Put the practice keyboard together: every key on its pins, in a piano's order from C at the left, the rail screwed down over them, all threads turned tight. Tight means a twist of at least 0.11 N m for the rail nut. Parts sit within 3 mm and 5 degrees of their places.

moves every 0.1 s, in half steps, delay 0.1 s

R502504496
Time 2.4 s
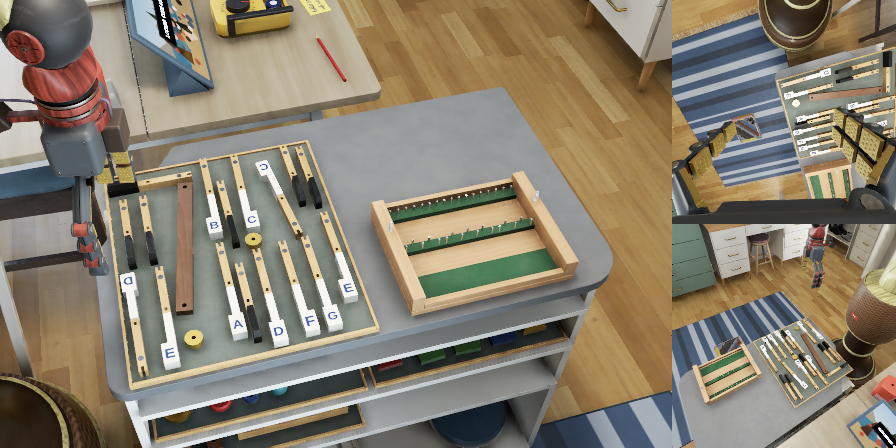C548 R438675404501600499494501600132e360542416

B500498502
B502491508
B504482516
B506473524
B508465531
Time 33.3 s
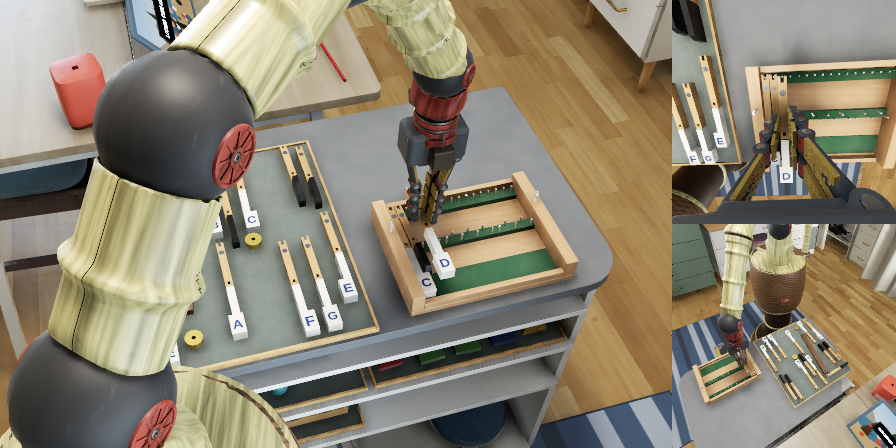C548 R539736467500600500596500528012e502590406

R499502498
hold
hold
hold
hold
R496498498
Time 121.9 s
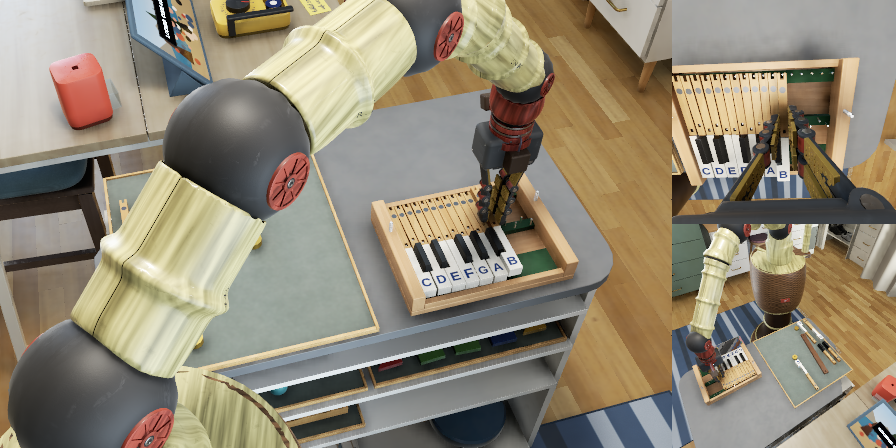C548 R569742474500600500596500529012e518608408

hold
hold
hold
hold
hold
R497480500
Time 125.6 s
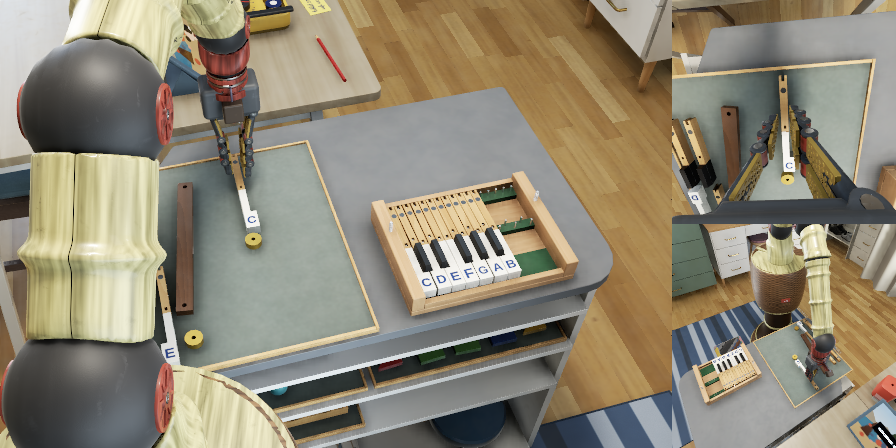C548 R461742502500600500597500525017e459601426

hold
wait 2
R500512497
R502524496
R502530496
R502526499
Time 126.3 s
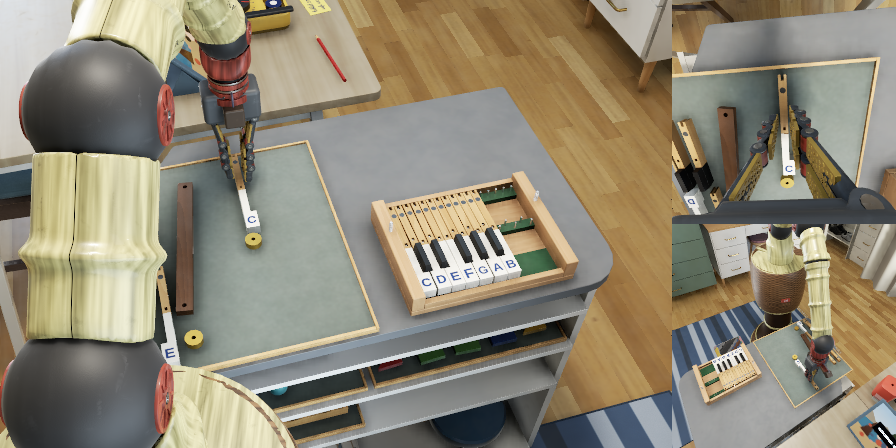C548 R461747502500600500597500525017e459604427

R502516499
R500508497500500500483
hold
hold
hold
hold
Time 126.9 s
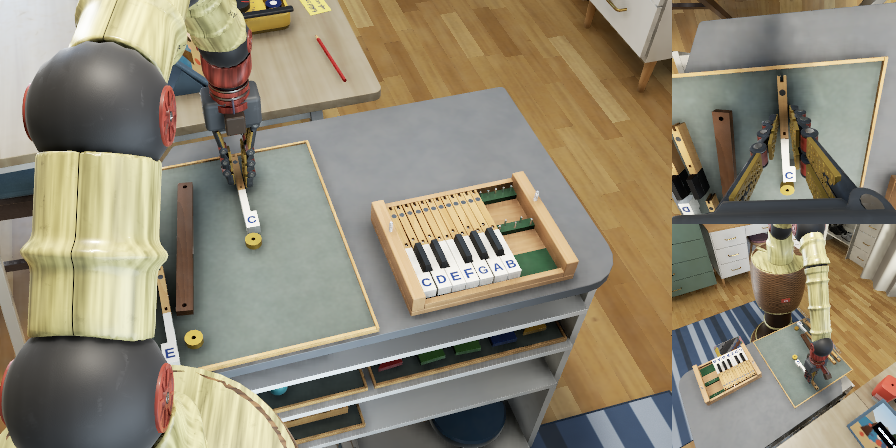C548 R461748502500600500597500525015e459605427

hold
hold
hold
R502498499
R502482499
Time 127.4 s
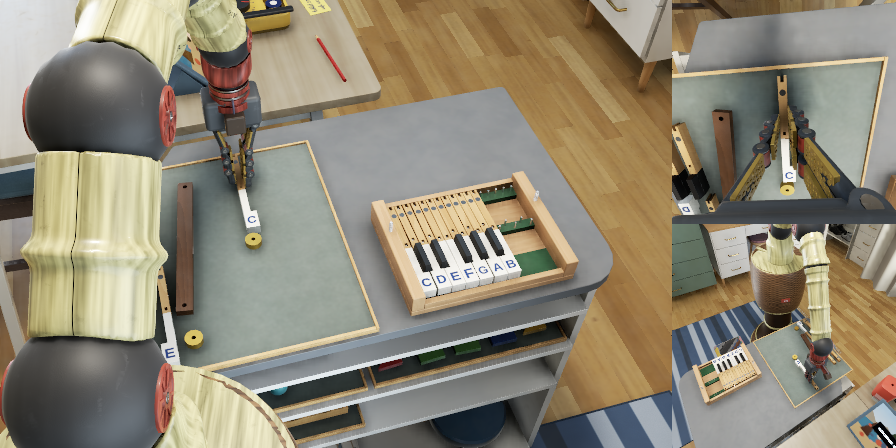C548 R461748502500600500597500525012e459605427

R502460499
R503428498
R513408494
R548416488
R585442478
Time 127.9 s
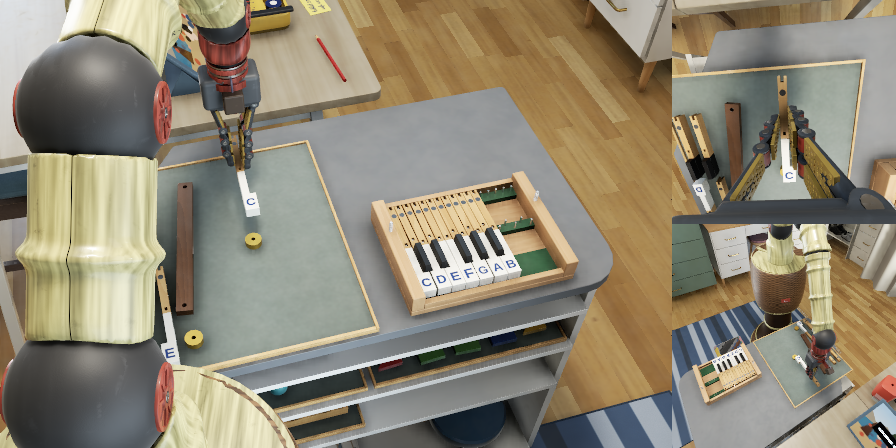C548 R463732501500600501597500525012e461592421

R611472473
R622492472
R623502469500498500500
R623502469
R623498469
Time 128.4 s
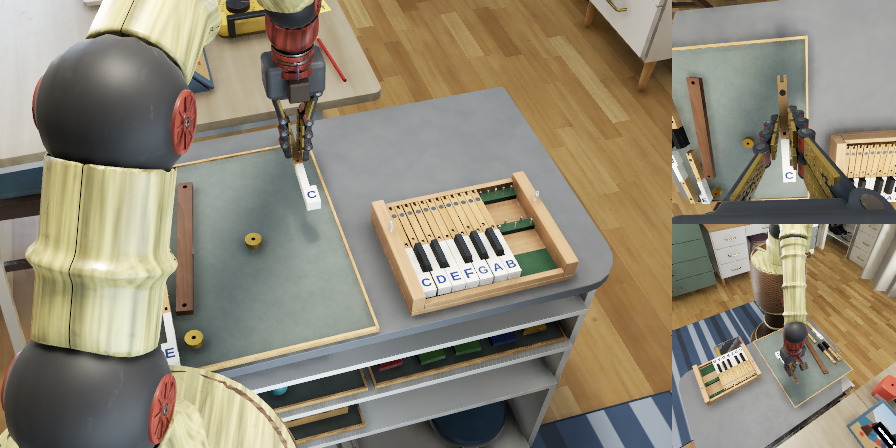C548 R494726494499600500597501525012e478588416

R621500470
R622500472
R621502470500498497500
R621500470
R621500470
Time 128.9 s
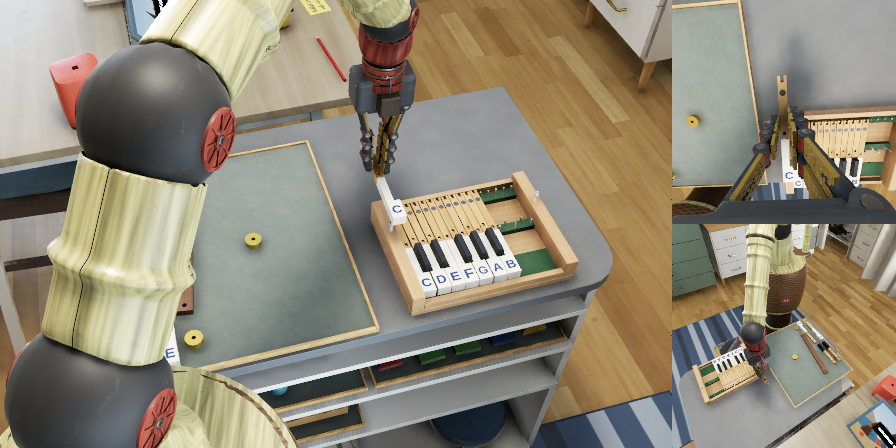C548 R527726486499600500596501526012e496591412

R620500469
R618500470500498500500
R618500472
R612504472
R590520478500500497500
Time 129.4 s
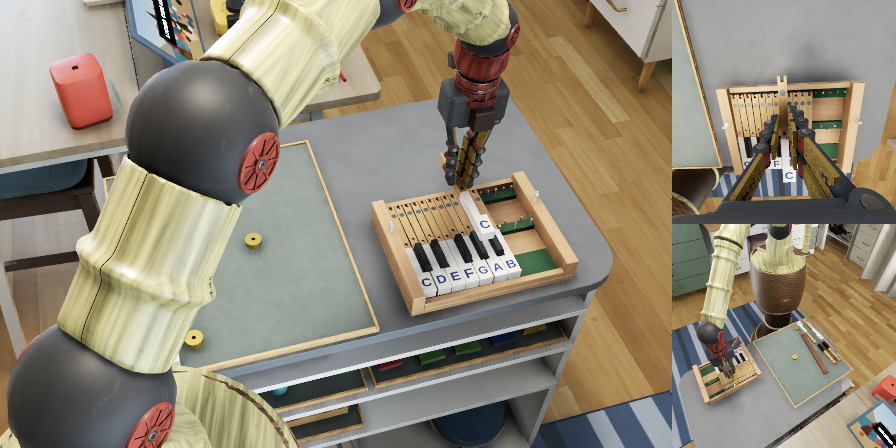C548 R563726478499600500596501527012e513598407

R560536484
R527544490
R507540495
R499524498
R497508500
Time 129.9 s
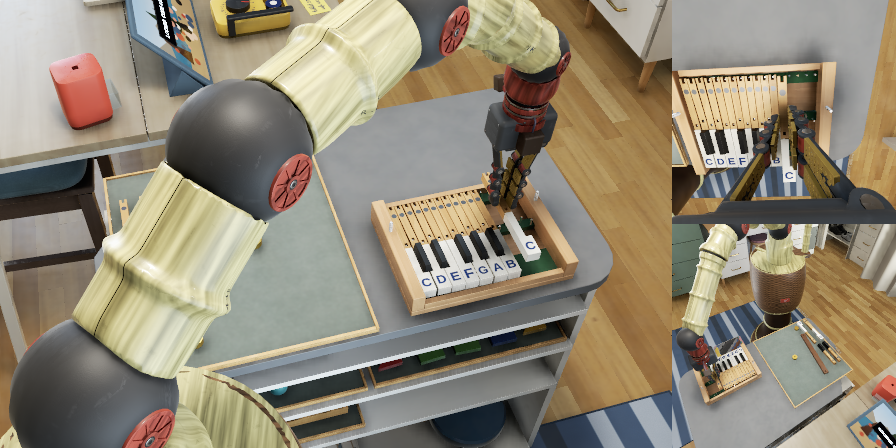C548 R572736475500600500596500527012e519607408

hold
hold
hold
hold
R496500498
R494500499
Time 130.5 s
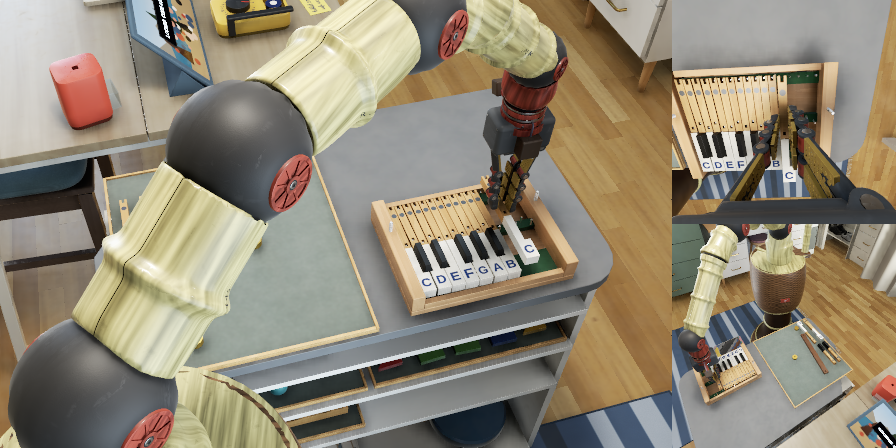C548 R572736476500600500596500527012e519607408

hold
R496498498
hold
hold
R499508498500498500500
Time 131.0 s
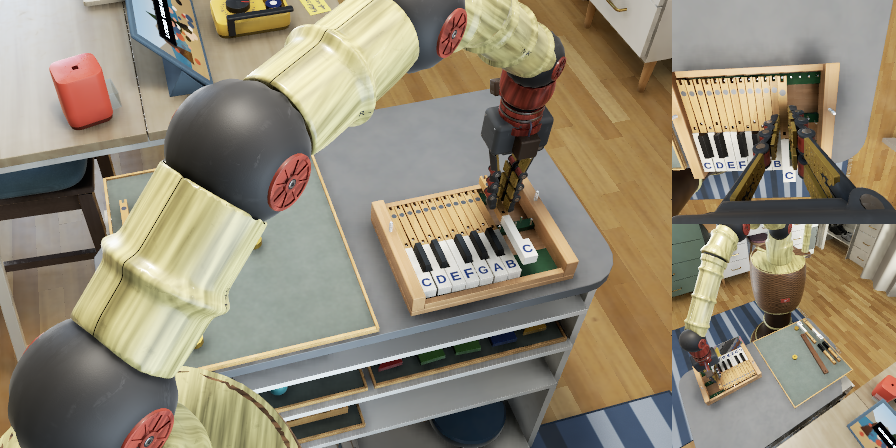C548 R571736476500600500596500527012e518607408

R500518497499498498500
R499520496
R498514497
R496508498
R496508498
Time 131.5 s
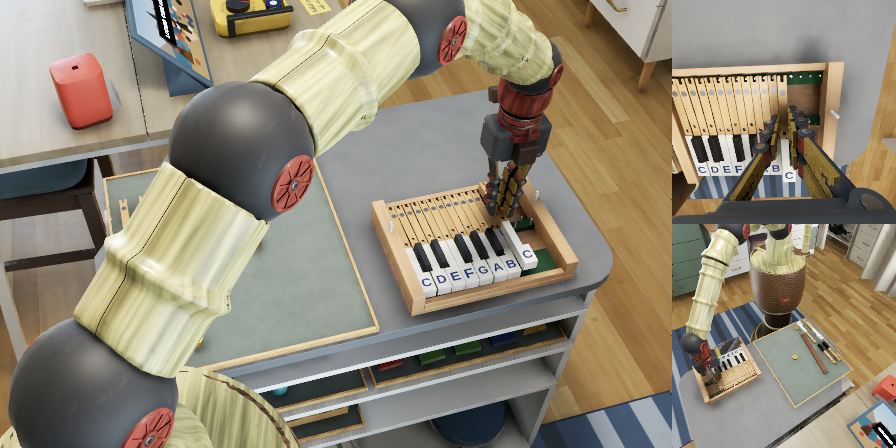C548 R572740475500600499596500528012e519609409

R498512497
R499514498500500500510
R499510498500500500505
hold
hold
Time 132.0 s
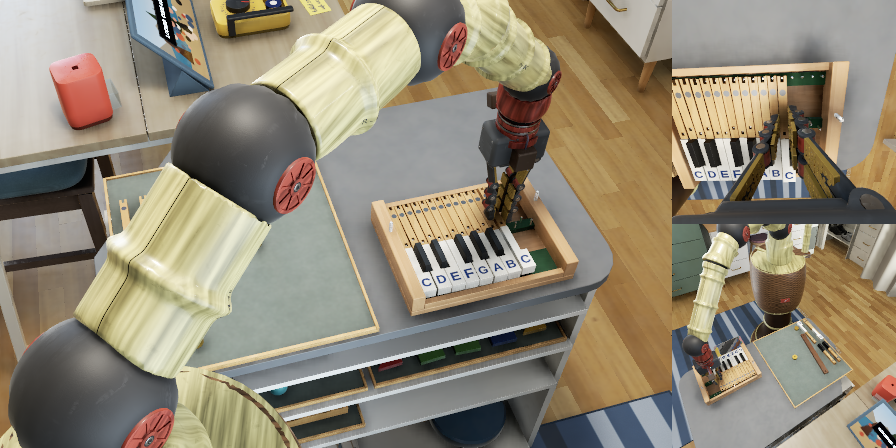C548 R572742475500600499596500528016e519611409

hold
hold
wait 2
R499480498
R493460497500498500500
R475440496502486499500
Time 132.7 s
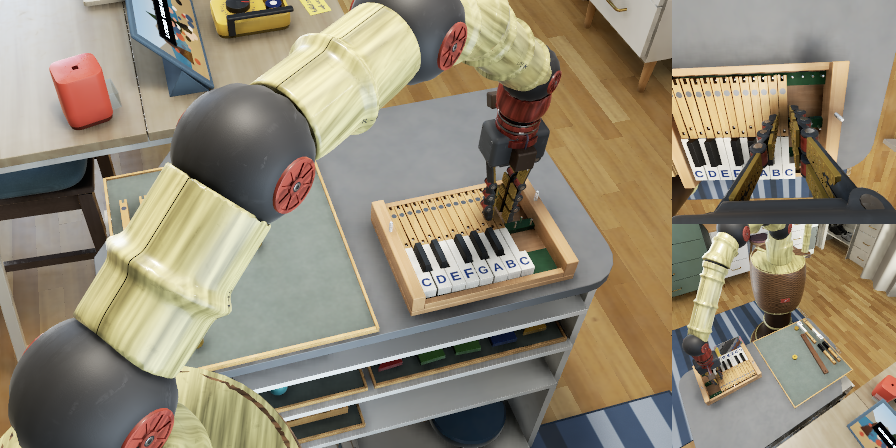C548 R572739476500600499596500528017e518608408

R447438491500468500500
R414456490500446500500
R385486486500430500500
R374502485498424501500
R376500488498422501500
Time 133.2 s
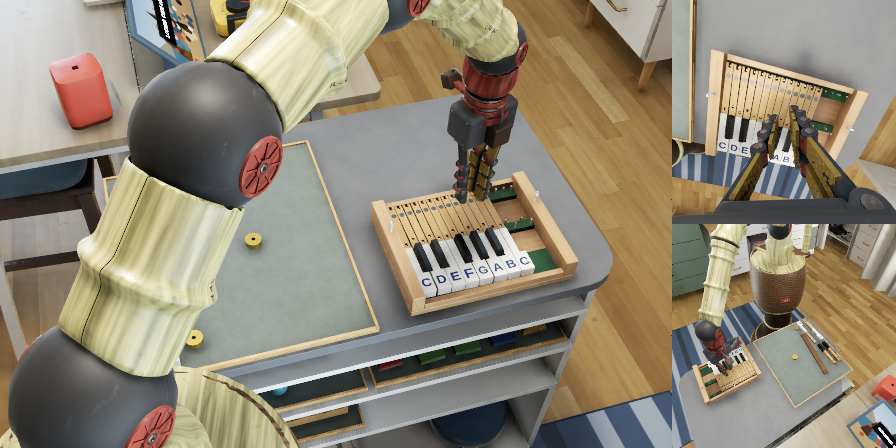C548 R548729473501600500570499572017e505591407

R377500487500422503500
R376500485501422502500
R375500483501422502500
R376500485498420501500
R376502485498420501500
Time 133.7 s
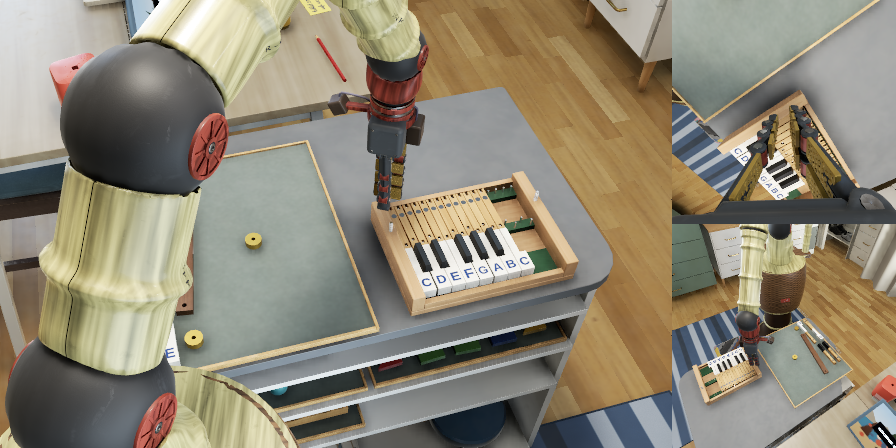C548 R518729470501600500511499599017e487582406

R377502487500422503500
R376502485500422503500
R377500487500422503500
R377500487500422503500
R376500485500422503500
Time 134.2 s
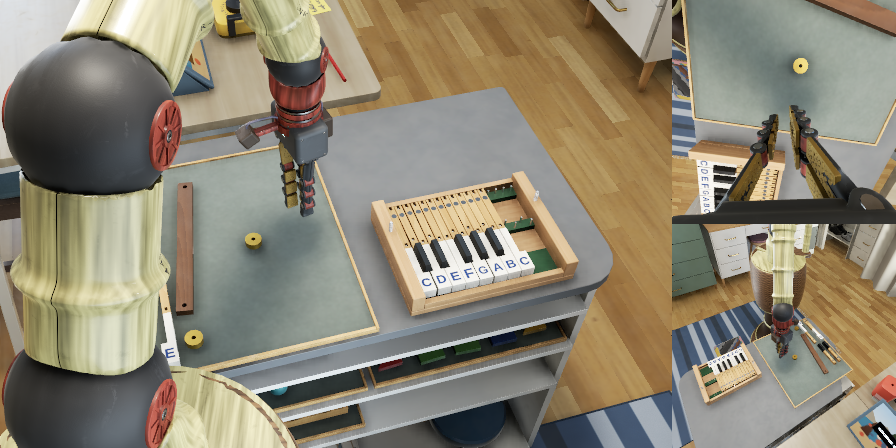C548 R481729467501600500435500576017e469576406

R376500488501422502500
R377502487501422502500
R377502487500422503500
R379502488500422503500
R384502489500426503500
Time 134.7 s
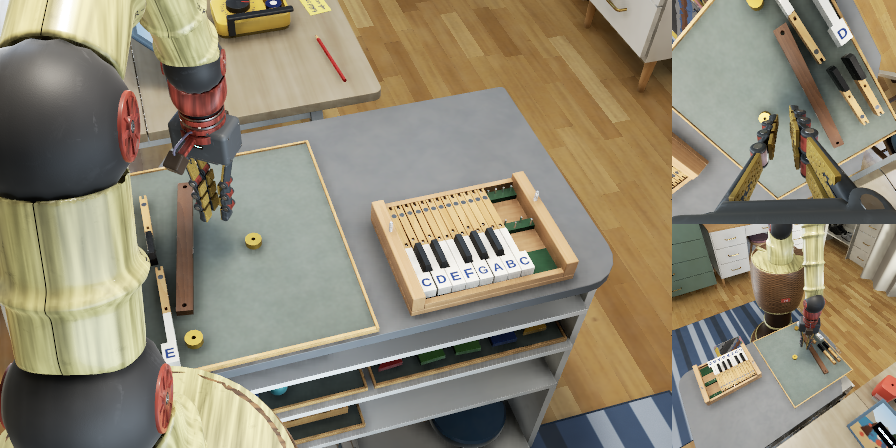C548 R451729464501600500402501520017e450574404

R396508488500432503500
R424530493500450503500
R453552496500470503500
R482558498500486503500
R497548500
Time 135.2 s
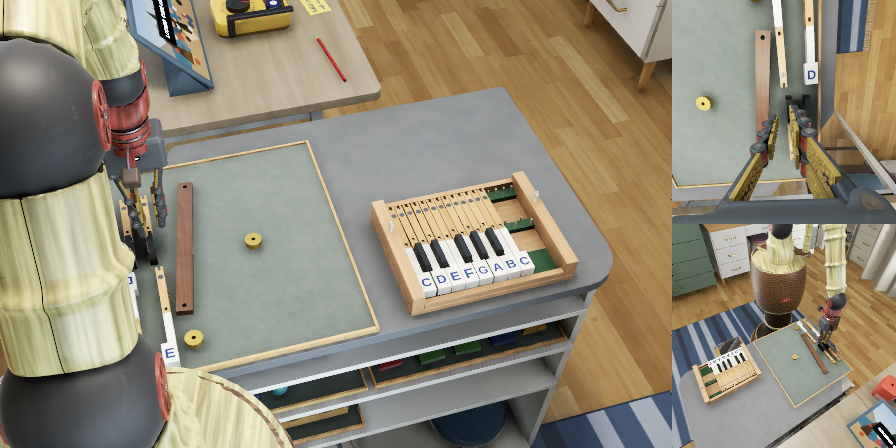C548 R429738462501600499404500473017e440581408

R502528499
hold
hold
hold
hold
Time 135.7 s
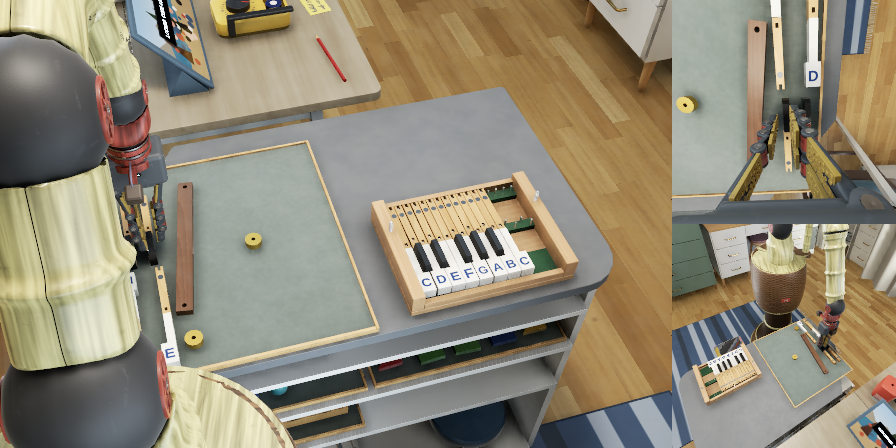C548 R429742462500600500404500473017e439583409

hold
R504502499
R506502498
hold
hold
R502500499
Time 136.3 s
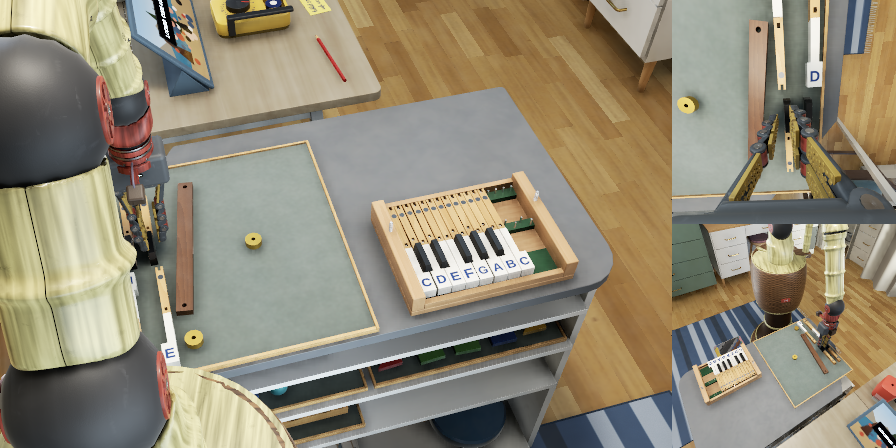C548 R430742462500600500404500473017e440584409

hold
R500502500
R496508501
R491514501
R494518499
R499516498
R502510499
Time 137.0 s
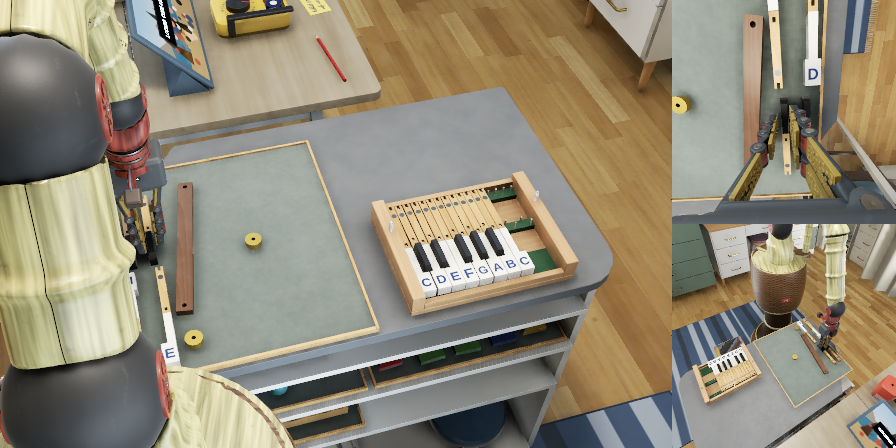C548 R428745462500600500404500473017e439586411

R502504499500500500483
hold
hold
hold
hold
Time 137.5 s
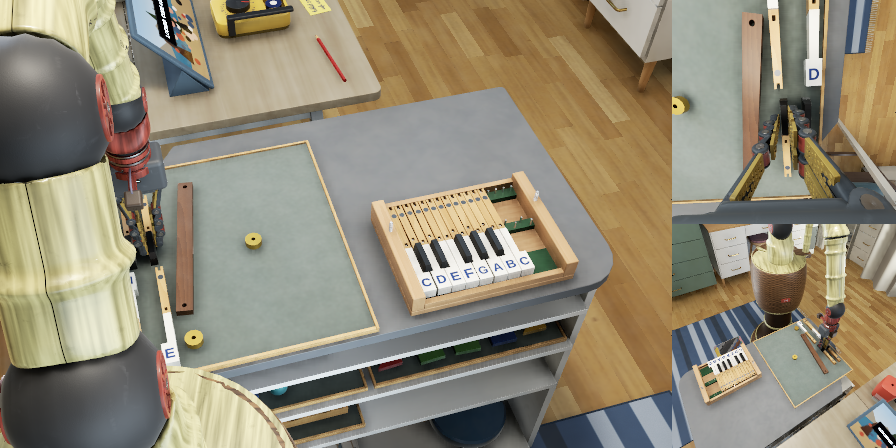C548 R428746462500600500404500473011e438587411

hold
hold
hold
R502492499
R500476497
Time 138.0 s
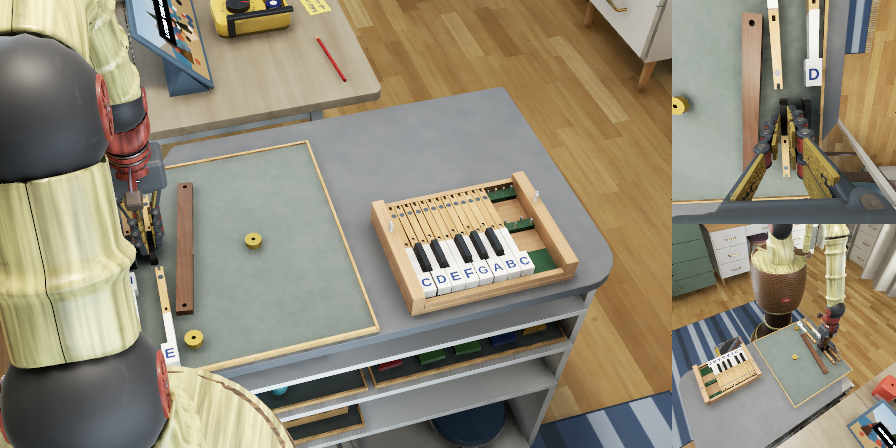C548 R428745462500600500404500473010e439586411

R502450499
R503420498
R523410498
R560424499
R596452500
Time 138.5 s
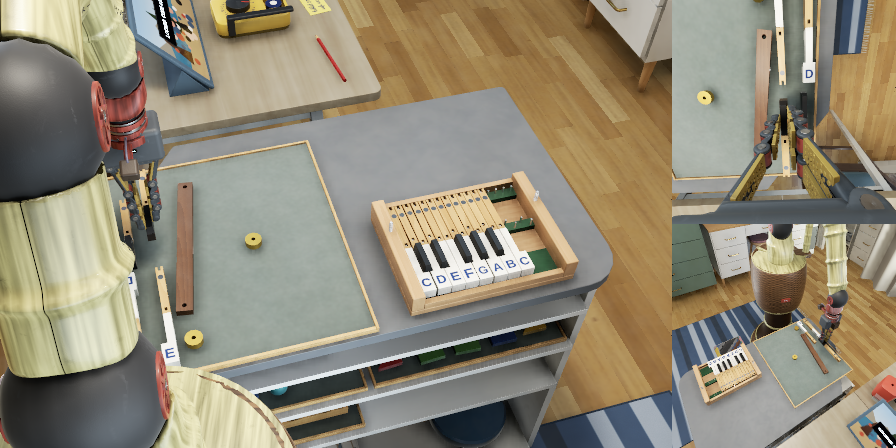C548 R434726462500600500404500473010e444573402

R617480502
R623498501
R625502499
R625502499
R625502499
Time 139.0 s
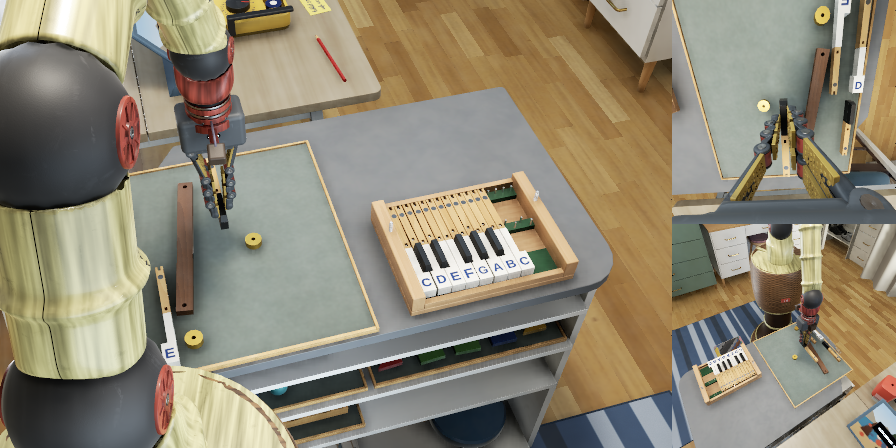C548 R466723463499600500404499473010e461571401

R626502498
R626502498502500499500
R626504501
R626504501
R625502499
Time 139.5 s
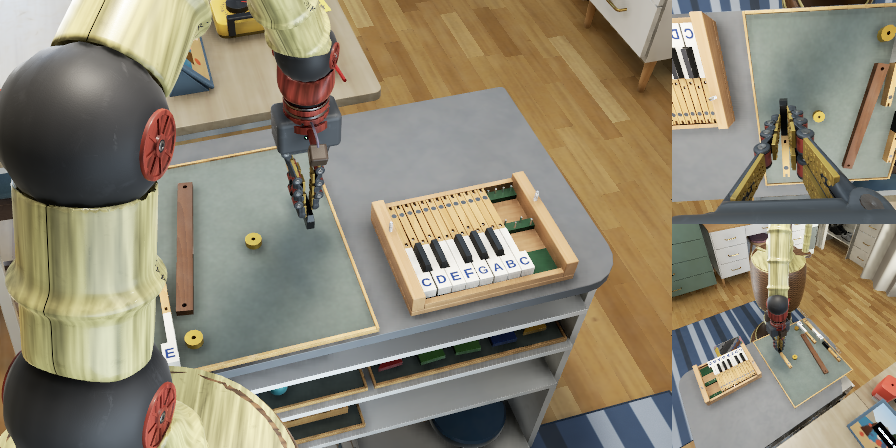C548 R500724463499600500404499473010e480574401

R625502499
R625502499
R623502501
R624502502
R623502501
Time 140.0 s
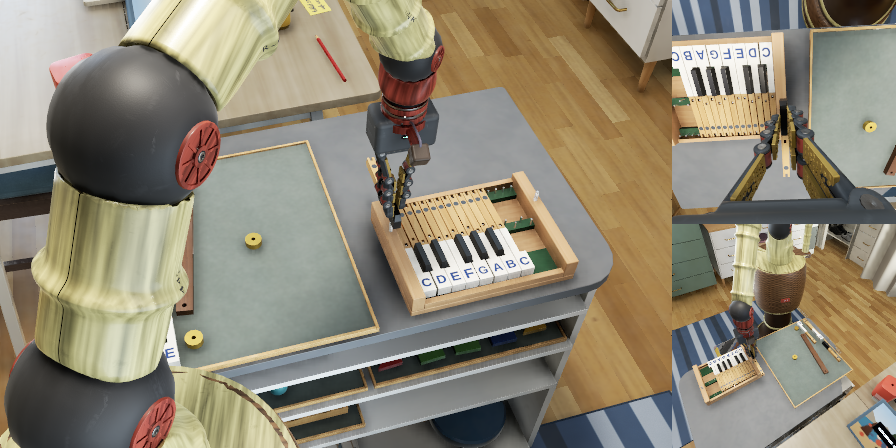C548 R533724463499600500404499473010e497580400

R623502501
R623502501
R623502501
R620502500
R605510499
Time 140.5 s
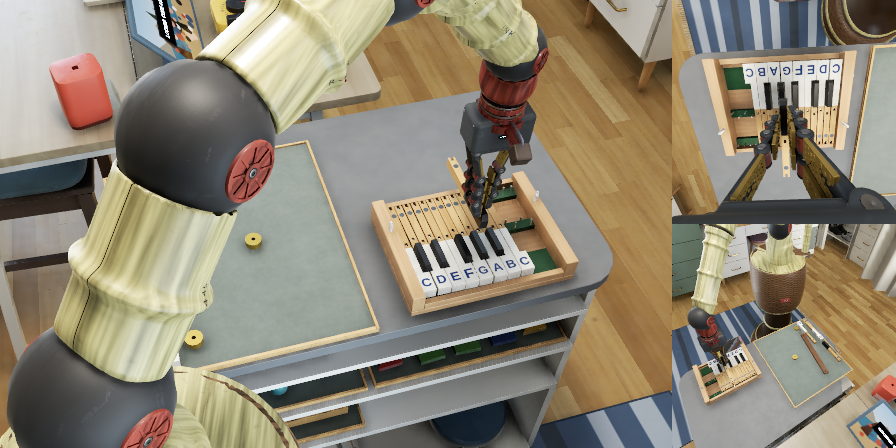C548 R570724463499600499404499473010e515591400

R579528500
R547542501
R519546499
R503534500
R496518498502498499500
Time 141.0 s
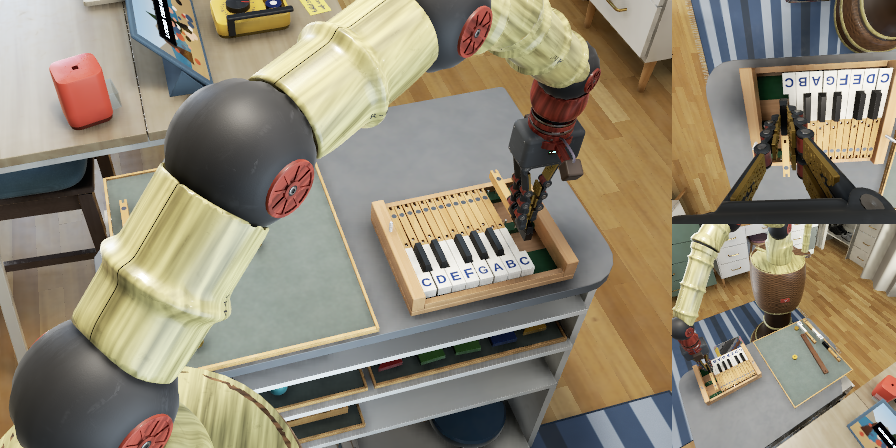C548 R579733463500600499404499473010e522602401

hold
hold
hold
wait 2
R496498498
hold
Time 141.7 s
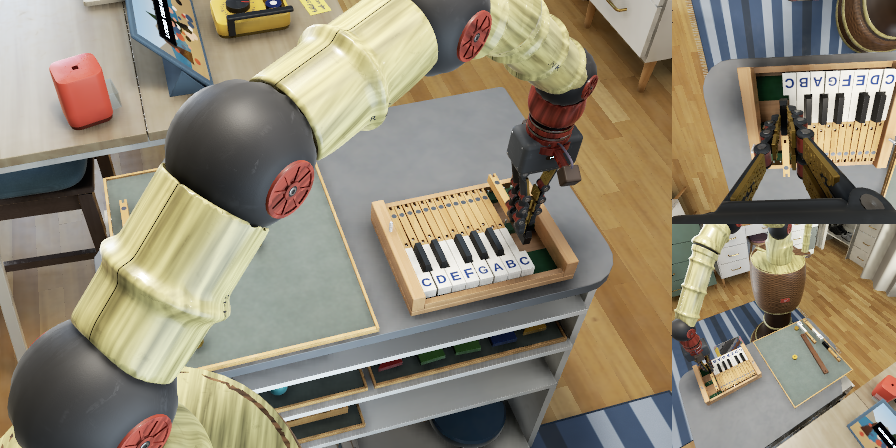C548 R579733463500600500404500472010e522602401

R496500498
hold
hold
R499504498
R498510497
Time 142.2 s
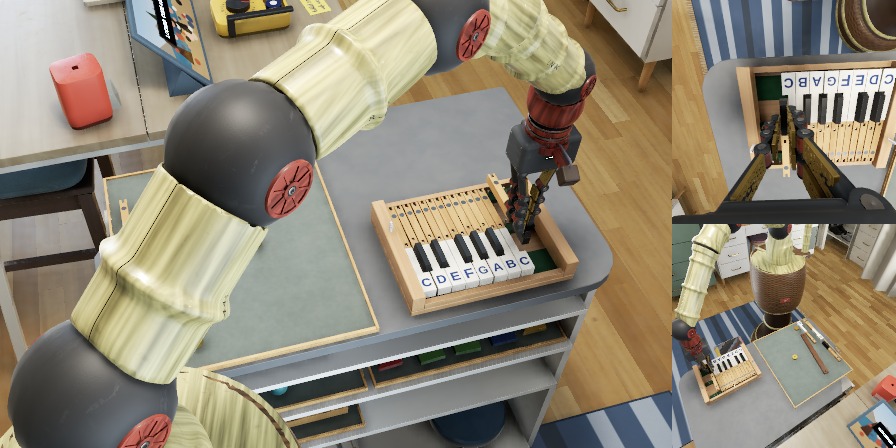C548 R579734463500600500404500472010e522602401

R498512497
R498512497
R498512497
R498512497
R499510498
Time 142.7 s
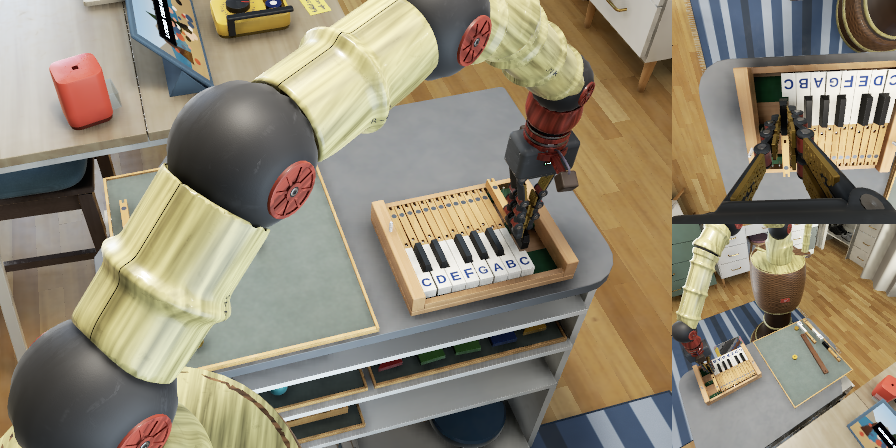C548 R579737463500600500404500472010e523604402

R499508498
R497510500
R497512500
R498514497
R498514497500500500510
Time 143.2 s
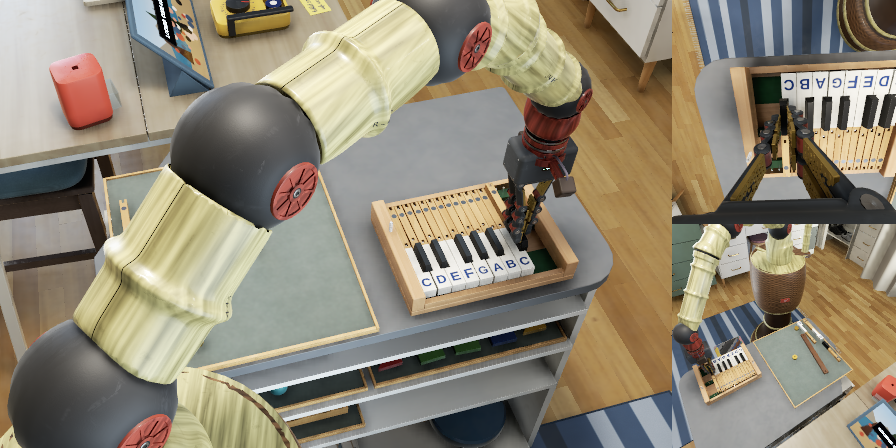C548 R579740463500600500404500472010e523606402

R499510498500500500505
Re505500507
hold
hold
hold
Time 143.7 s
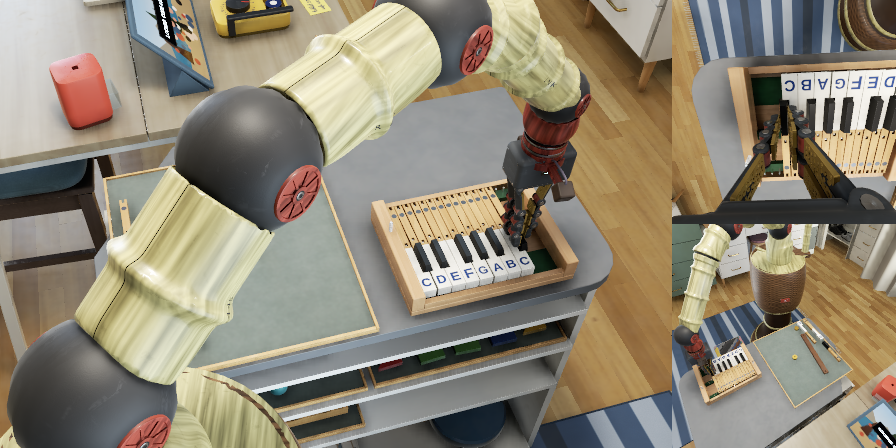C548 R579742463500600500404500472015e524607403

hold
hold
hold
R498480497
R492460496500500500506
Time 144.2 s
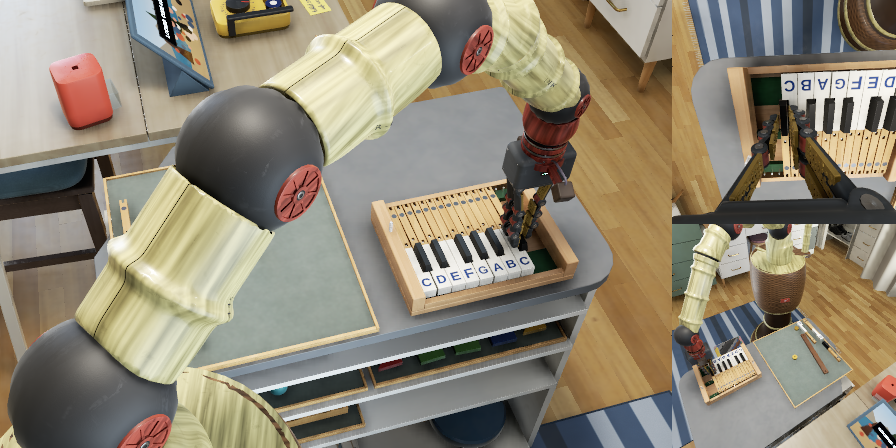C548 R579740463500600499404499472015e523606403

R466442490
R431444478
R402462469
R383486463
R374502462
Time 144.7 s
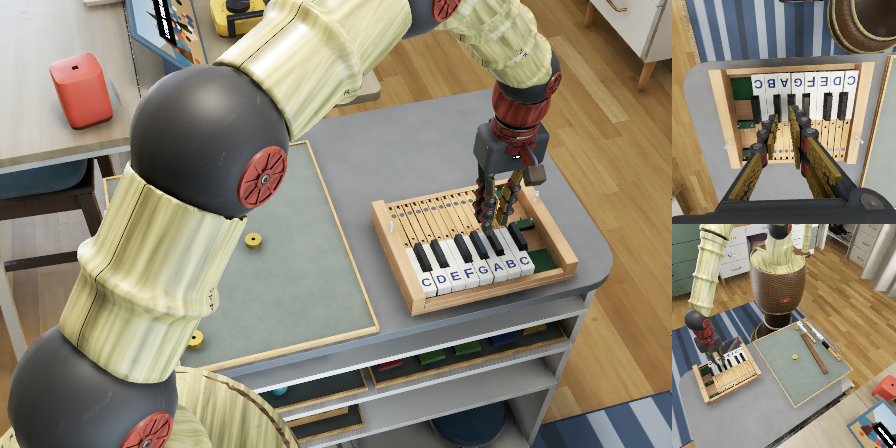C548 R559729457500600500404500472021e512588399

R374502462
R375502459498498501500
R375500459
R373500460
R373500460
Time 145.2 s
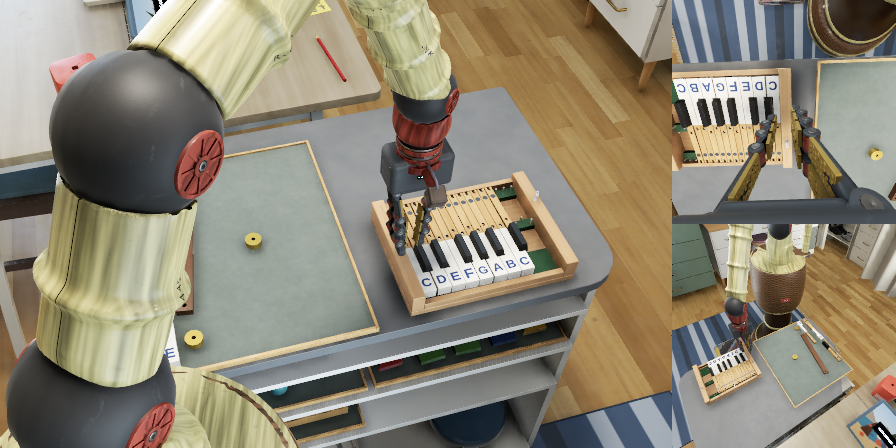C548 R526729448501600500404501471021e495575396

R373502460
R376502461
R376500461
R374500462
R374500462
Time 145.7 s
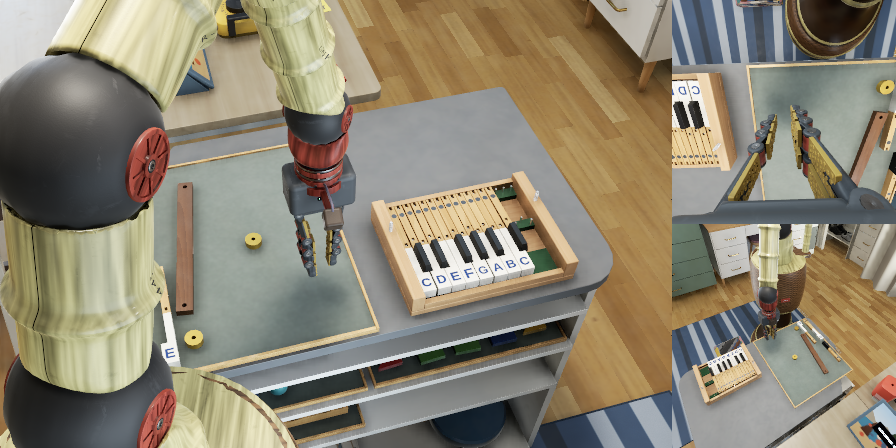C548 R492729438501600500404501471021e477568393

R374502462
R376502461
R376502461
R377502462
R377502462498498501500
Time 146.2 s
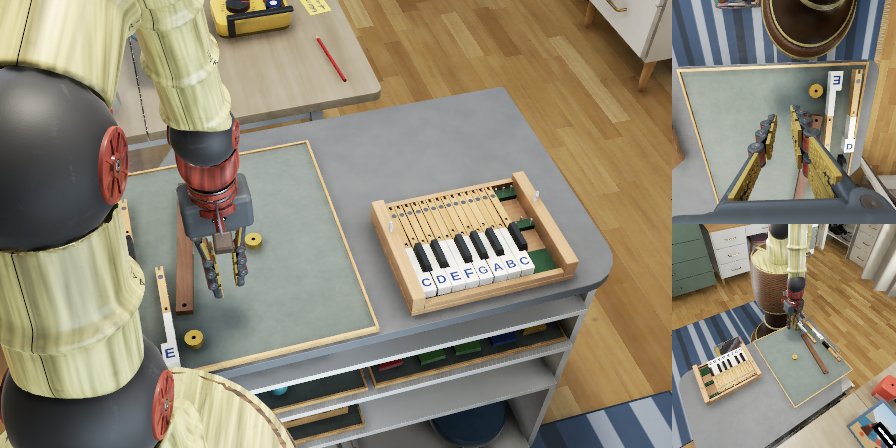C548 R458729427501600500404501471021e456564389

R378504464
R387510465500500503496
R414532473
R447552484
R475558493
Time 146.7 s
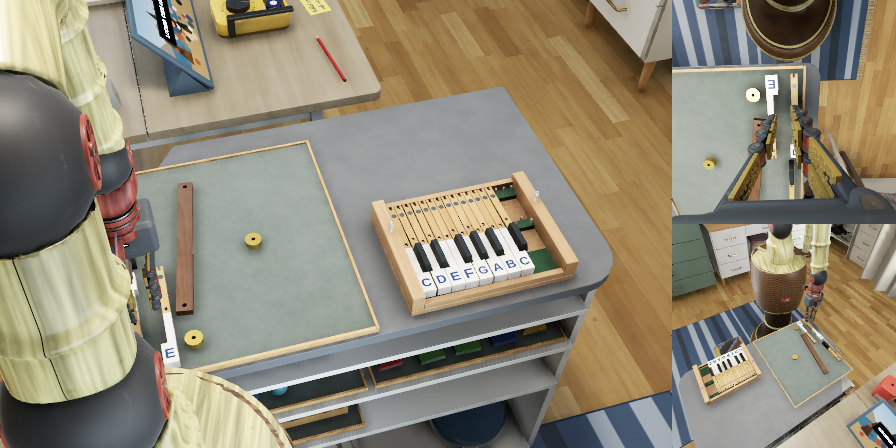C548 R431737420501600500404501470017e439568390

R493548500
R500528500501500502500
R502510499
hold
hold
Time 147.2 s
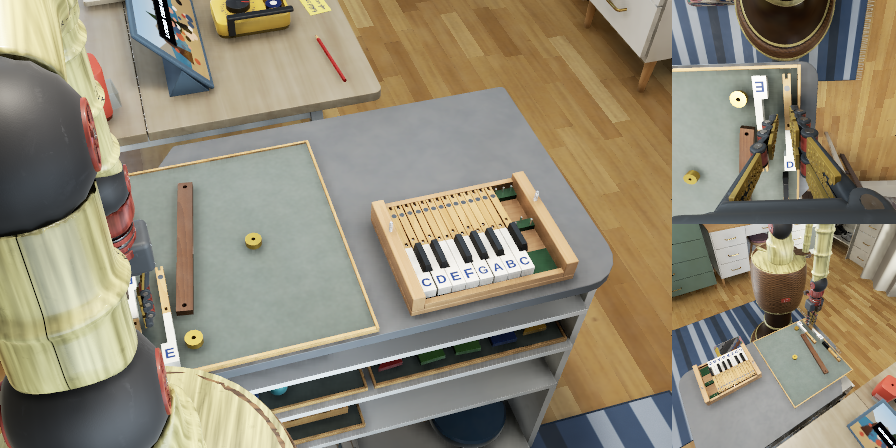C548 R431742419500600500404500470017e437573394

hold
hold
R504502499
hold
R504502499
hold
